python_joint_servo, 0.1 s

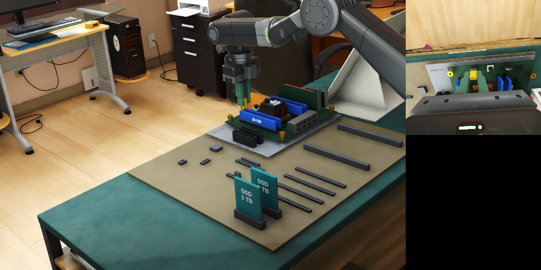R joints 1 70 27 0 83 0, 798 -76 73, 0 0 -100, -1 -100 0, 16. Torso joints 475. Base. Camera -230 970 670, 69 -58 -43, -68 -73 -10
arm.servo_j([0.015, 1.219, 0.473, -0.003, 1.451, 0.000])
arm.gripper.move(0.016)
torso.move(0.475)
base.move(0.000, 0.000, 0.000)

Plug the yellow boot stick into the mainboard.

arm.servo_j([0.015, 1.226, 0.477, -0.002, 1.441, -0.001])
arm.gripper.move(0.000)
